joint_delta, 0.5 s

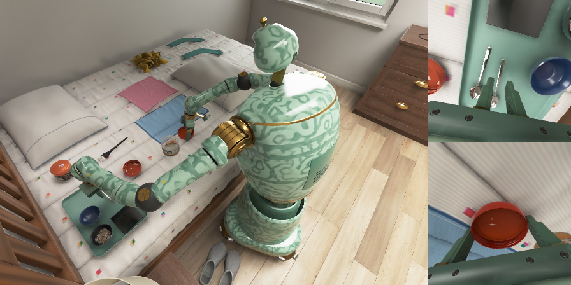R joints 96 -12 -106 55 101 -68 28, 575 142 18, 11 21 -97, -88 47 0, 93. L joints 30 70 -5 68 101 -100 22, 471 657 63, 7 1 -100, -19 98 0, 22. Torso joints 124. Base. Camera -158 587 923, 48 -44 -76, -65 -76 2

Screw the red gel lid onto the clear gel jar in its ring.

R536520514553514476539477 L482529498571613459656515
